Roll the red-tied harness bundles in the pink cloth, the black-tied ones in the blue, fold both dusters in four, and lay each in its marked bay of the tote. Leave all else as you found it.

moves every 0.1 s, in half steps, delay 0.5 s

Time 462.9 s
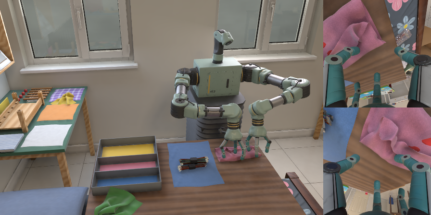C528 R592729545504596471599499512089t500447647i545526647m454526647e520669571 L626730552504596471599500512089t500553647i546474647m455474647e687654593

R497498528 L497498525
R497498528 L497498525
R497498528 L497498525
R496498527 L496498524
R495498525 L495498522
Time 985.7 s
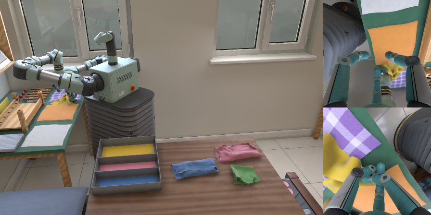C528 R322740738500600500543500410017t500504640i476484625m517499632e378672780 L327690686500600501409501458045t500530646i526485647m473485646e301630620

R517472501
R517472501
R514474500m505487492
Rt500490506i527518521m478503513
hold
hold
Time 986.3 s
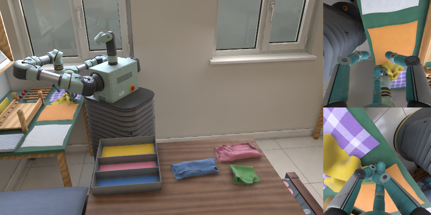C528 R324737738500600500543500410018t500505641i476484625m518499634e379671781 L327690686501600501409501458045t500530646i526485647m473485646e301630620

R503496501m486498506
hold
hold
hold
hold
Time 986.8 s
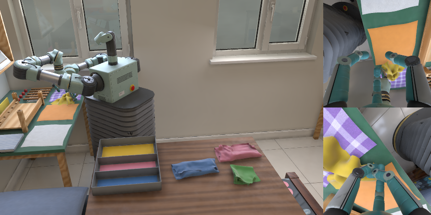C528 R325735738500600500543500410002t500493648i488492636m503506645e380669782 L327690686500600501409501458045t500530646i526485647m473485646e301630620

Rt500503498m500495499
Rt500504497i513506508m502494498
Rt500505497i512505508
Rm503493497
Rt500506497i511505508m503493497
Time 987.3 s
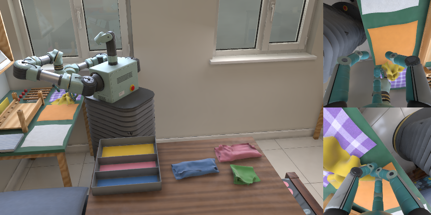C528 R325734738500600500543500410002t500492648i489495637m497507647e380669782 L327690686500600501409501458045t500530646i526485647m473485646e301630620

hold
Rm503493497
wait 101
R503496501t500504498i513505509m502495498
R503494501t500494499i522511510m493500499
R503492501t500484500i529515510m481507500
R503490501t500473501i533517510m476510500
R503488501t500481499i530517506m480507499
R503488501m488505500
R502488499
R502488499
R502488499
R503488501
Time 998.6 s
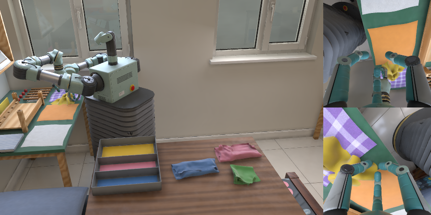C528 R325734738500600500543500410037t500469648i519511646m477515647e380668782 L327690686500600501409501458045t500530646i526485647m473485646e301630620

R503488501
hold
R503492501
hold
hold
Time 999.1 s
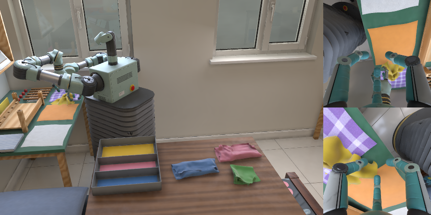C528 R325732738500600500543500410049t500467646i528516646m472516647e380667782 L327690686500600501409501458045t500530646i526485647m473485646e301630620

hold
R496502498m501499500
R488508496t500504499i495497499m506496498
R478516495t500502500i499499500m501499500
R473524496t500504499i494497498m506497498
R478530495t500500501i501501501m498501501
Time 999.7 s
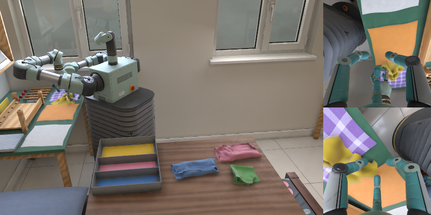C528 R325731738500600500543500410049t500467646i528516646m472516647e380666782 L327690686500600501409501458045t500530646i526485647m473485646e301630620

R486532497
R493532497
R498530501
R500522500
hold
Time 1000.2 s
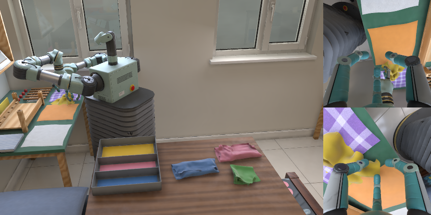C528 R321734737500600500543500410041t500470646i524514645m476514646e377668779 L327691686500600501409501458045t500530646i526485647m473485646e301630620

hold
hold
Rt500505500i496497500m503498500
Ri495497500m504498500
Rt500506500
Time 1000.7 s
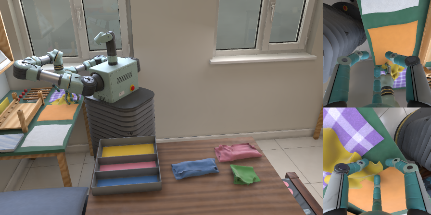C528 R320739737500600500543500410045t500469647i527516647m474515646e377672778 L327690686500600501409501458045t500530646i526485647m473485646e301630620

Rt500506500i495497500m504497500
Rt500506500i495497500
Rt500504499i495497500m504496500
Rt500501499i495497500m505496500
Ri495497500m502497500
Ri495497500m501499500
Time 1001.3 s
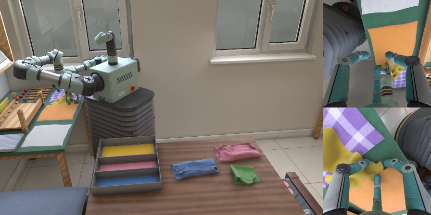C528 R319739737499600500543500410038t500473647i522512647m475516647e377672778 L327691686500600501409501458045t500530646i526485647m473485646e301630620

Ri495497500
Ri495497500
Ri494497500
Ri494497499
Ri494497499
